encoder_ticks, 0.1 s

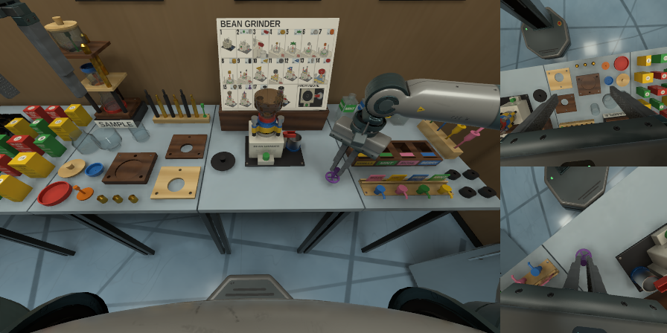R joints 96 59 -99 127 -90 85 -67, 481 -288 75, 0 0 -100, 71 70 1, 15. L joints 130 64 -99 107 -64 111 -134, 479 406 351, 0 0 -100, 0 100 0, 128. Torso joints 675. Base. Camera 130 -1 543, 61 -1 -79, -1 -100 0
3142,2715,924,3492,1026,3014,1290,15,3532,2774,925,3262,1316,3310,527,128,675,0,0,2048

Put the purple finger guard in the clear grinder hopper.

3218,2712,960,3483,1119,3072,1283,12,3533,2774,925,3260,1317,3311,527,128,674,0,0,2048
